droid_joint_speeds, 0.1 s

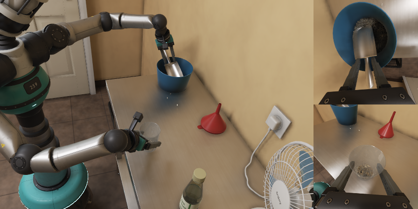R joints 56 10 -42 72 75 -73 138, 518 102 922, 12 76 -64, 99 -16 0, 70. L joints 38 85 -26 84 69 -88 123, 373 579 964, 21 28 -94, -75 -57 -34, 34. Torso joints 199. Camera 769 -448 1634, -30 69 -66, 89 46 8

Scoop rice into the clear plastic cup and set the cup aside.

[0.00, 0.00, 0.00, 0.00, 0.00, 0.00, 0.00, 0.20, 0.00, 0.00, 0.00, 0.00, 0.00, 0.00, 0.00, 0.58, 0.000]
